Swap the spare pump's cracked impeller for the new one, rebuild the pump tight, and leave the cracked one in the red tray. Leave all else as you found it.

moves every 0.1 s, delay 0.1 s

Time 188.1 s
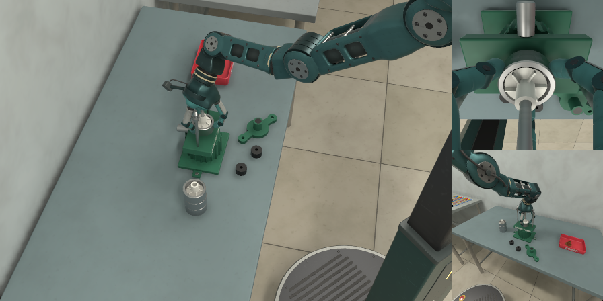C552 R479802513500600500568500574053t500465652i529517652m469518652e541720490

Rt500499500i501500500m499500500
Rt500499500
Rt500499500i502501500m499501500
Rt500498500i502501500m499501500
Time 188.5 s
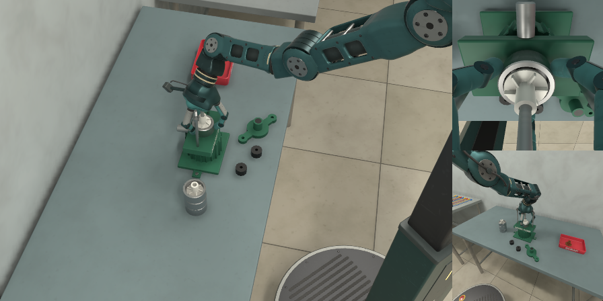C552 R479803513500600500568500574058t500462652i531518652m467519652e540719491

Rt500495500i506503500m496503500
Rt500492500i507504500m493504500
Rt500494500m495503500
Rt500497500
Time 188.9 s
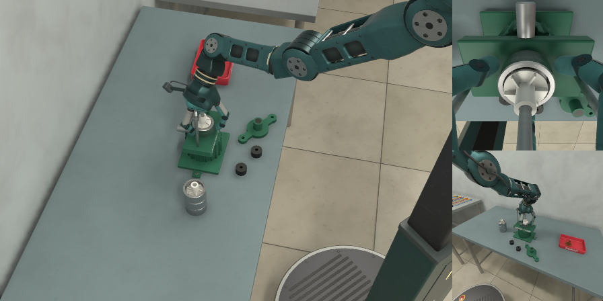C552 R479803513500600500568500574071t500456652i537521652m462522652e540719491

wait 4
R500501500
hold
hold
R500493500500501500500
R500483500500503500500
